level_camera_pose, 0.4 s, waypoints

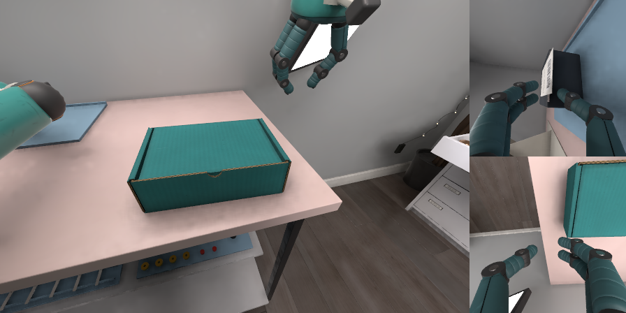R 115 89 331, -3 97 24, -98 2 -20, 32, tips 0 -25 145, 12 24 147, -12 24 147. L -577 162 407, -92 15 35, 18 98 5, 29, tips 0 24 145, 12 -22 147, -12 -22 147. Base. Head 0 38. Camera 1048, 0 62 79, 100 0 0
R529522333497597524402502480032t500500500i500500500m500500500 L356540352408515535518598505029t500500500i500500500m500500500 B500500500 E500500

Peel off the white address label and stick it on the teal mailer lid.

L353541357408516536518598505029m500499499
